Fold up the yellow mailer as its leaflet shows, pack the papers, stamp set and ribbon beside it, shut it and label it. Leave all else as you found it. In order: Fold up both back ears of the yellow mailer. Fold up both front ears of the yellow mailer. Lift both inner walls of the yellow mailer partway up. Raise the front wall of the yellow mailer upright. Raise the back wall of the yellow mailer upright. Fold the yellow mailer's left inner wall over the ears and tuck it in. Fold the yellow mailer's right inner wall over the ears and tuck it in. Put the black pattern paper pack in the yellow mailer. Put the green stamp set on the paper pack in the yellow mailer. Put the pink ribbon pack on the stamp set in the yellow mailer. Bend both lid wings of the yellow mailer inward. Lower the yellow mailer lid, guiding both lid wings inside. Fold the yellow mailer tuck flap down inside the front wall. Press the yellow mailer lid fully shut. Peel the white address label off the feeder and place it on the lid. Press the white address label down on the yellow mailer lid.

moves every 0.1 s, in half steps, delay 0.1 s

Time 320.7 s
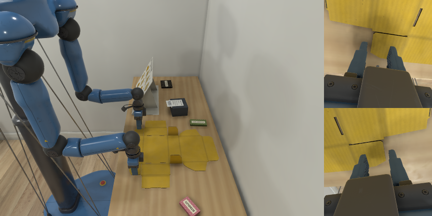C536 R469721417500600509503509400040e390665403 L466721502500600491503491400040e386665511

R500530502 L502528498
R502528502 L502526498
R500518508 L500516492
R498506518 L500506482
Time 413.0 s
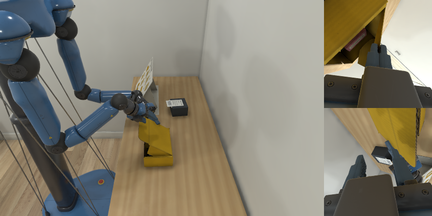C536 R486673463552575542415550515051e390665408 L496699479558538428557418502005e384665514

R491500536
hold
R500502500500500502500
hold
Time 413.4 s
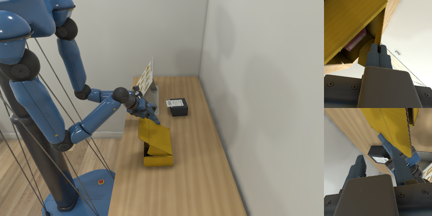C536 R485673469548578540413545518051e394664411 L496699479558538428557418502005e384665514

hold
R496508498502498500500
R490518496502496500500
R482528496500498498500
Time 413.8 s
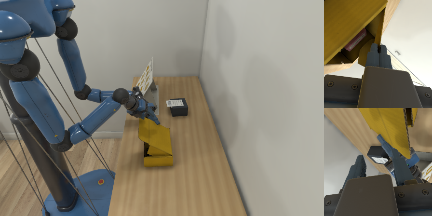C536 R484675469548578541412545517051e394664411 L496699479558538428557418502005e384665514

R478534496500500496500
R478540498500502494500
R486546498500504492500
R498548500500504492500
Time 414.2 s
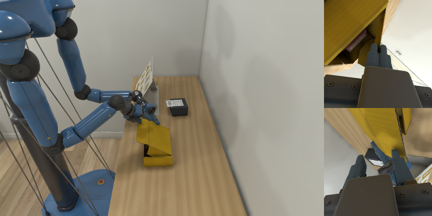C536 R480682468551576541414548518050e386665407 L496699479558539428557418501005e383665514

R510548500500504492500
R522542502500506490500
R532536501500506490500
R538526501502506490500 L496500500498500498500
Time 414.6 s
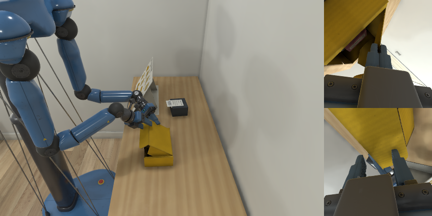C536 R482691468557572539418554521050e382665404 L497699480558539428557418502005e384665514

R538520503502504490500 L494504498498500492500
R522524502500504492500 L490512498498502480500
R504530500500504494500 L484518496499502470500
R492532500502502494500 L484522496499502466500
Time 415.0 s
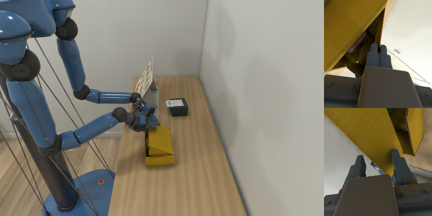C536 R488697469562569538422558523051e384665405 L496701480563532429547412502005e382665514

R492528498500500496500 L484522496499502470500
R490516494492496510500 L488516498500502482500
R488500486483490526500 L492508500500502494512
R488492482479486534500
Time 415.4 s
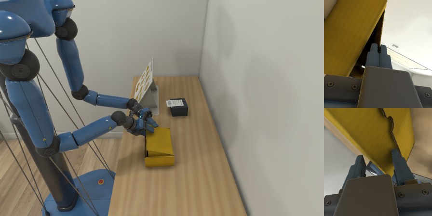C536 R484702467557574536418554519051e382665404 L494704479567521429531405501005e380665514

R484492482479486536500 L496502504500500500500
R486492486475486539500 L490498516504488500500
R492492492473488539500 L483494530508474502500
R496494496483494526500 L479488536510470500500
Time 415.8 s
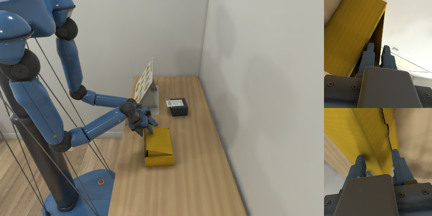C536 R482701464531591526405531502051e393664410 L493704482572523435531405500017e377665513

R498500498492498510500 L477482536510470500500
R492516498490498508500 L477462528506482500500
R486532496484496514500 L478446520502494500500
R490538498484498516500 L488462512
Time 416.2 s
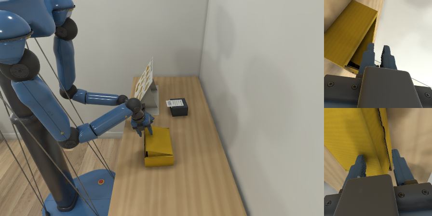C536 R480703464519597518402520497051e400663414 L488697489582527449532405500017e363663512

R494538498486498516500
R496532498488498514500
R498524500492498510500
hold
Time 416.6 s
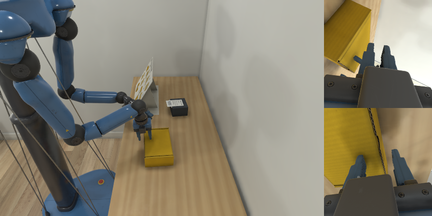C536 R479710463508599508401508494051e405662418 L487694490582527449532405500017e361662512

R498496500
R500464500
R502434500
R500450500
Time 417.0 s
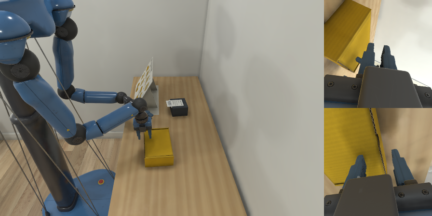C536 R479706463507599508401508493051e406661418 L487694490582527449532405500017e361662512

R500482500
hold
hold
R504498500494486492480 L504482494504512510520
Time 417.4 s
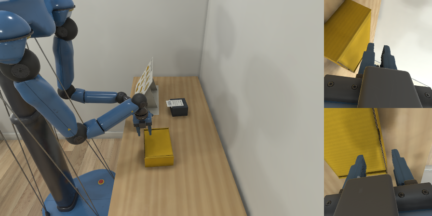C536 R479701463507599508400507494051e407661419 L487694490582527449532405500017e361662512

R508498500488470484500 L506464496508522520500
R512496502484458480500 L503450530512520524500
R518494504480452476500 L491442564514514522500
R520492510479448474500 L478440582514508516500
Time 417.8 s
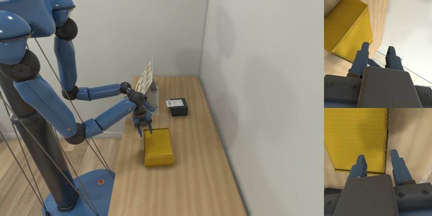C536 R481701463518598501407517468040e406661419 L487686494570542442544411489037e367663511

R520490514480446476500 L468440585514506510500
R522490516480448478500 L460440583514506504500
R524490520478448478500 L452440577516506498500
R527490525478446478500 L443440571516506494500
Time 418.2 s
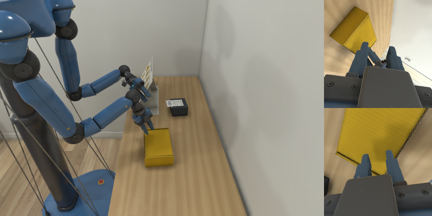C536 R486699466536593496431523431031e404662420 L479673512565552444548415477037e373664510

R527488529478446478500 L437440565516508490500
R525488532478446480500 L433444555516510488500
R525490536478448480500 L433448545518512488500
R527490539476448480500 L441458533516510488500
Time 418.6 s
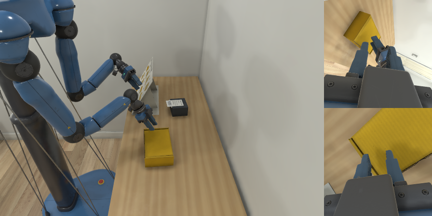C536 R492696473551586498469517406031e403662422 L465660526565554447540416464037e375664508

R525490542476448480500 L452468521514508490500
R525488546476448478500 L474482509508506494500
R523490548476448478500 L492494502
R523490550474448479500
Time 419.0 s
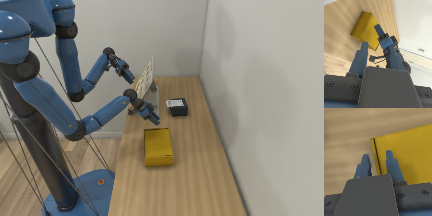C536 R497694483563577505510499400031e404661424 L457655530566554448533417456037e376664507

R521490554474448479500
R517490556476450476500
R517490558476450476500
R515490560473450475500
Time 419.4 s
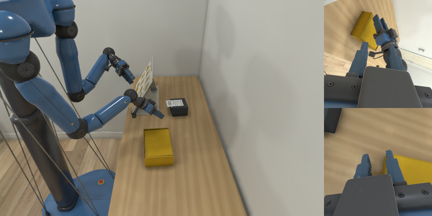C536 R502692495571568517544475414031e405660426 L457655530566554448533417456037e376664507

R513490562473450473500
R509490562473452473500
R509490562475454470500
R507490564475454468500
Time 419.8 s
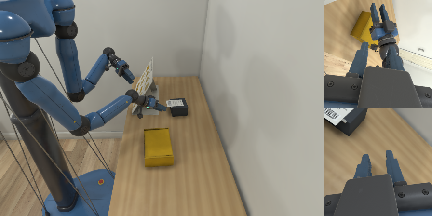C536 R505690509575558532564448443031e407659430 L457655530566554448533417456037e376664507

R505488566475454466500
R501486566475454464500
R499486564477456464500
R499484560479460462500
